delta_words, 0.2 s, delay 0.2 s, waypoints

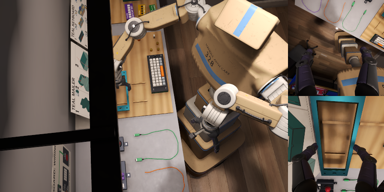R -196 1568 765, 0 100 1, 99 0 10, 93, tips 0 -56 146, 0 54 147. L 201 1160 361, 0 100 0, -56 0 83, 126, tips 0 75 146, 0 -74 147. Base. Camera 1633, -3 91 42, 100 3 0

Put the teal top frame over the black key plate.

R right 65 up 26 away 39 tipaway 0 close 15t500522499i500467497 L right 0 tipaway 0 B500500500
